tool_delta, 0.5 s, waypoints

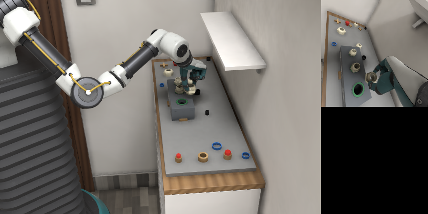R 87 672 1188, 1 100 0, 64 -1 77, 14, tips 16 27 124, 15 68 125, 6 43 65, -9 41 57, -21 41 52. Base. Camera 796, -2 54 84, 100 3 0

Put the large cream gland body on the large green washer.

R512462517500501482486t501510498i502490497m500501498r499501499l500500500 B500500500
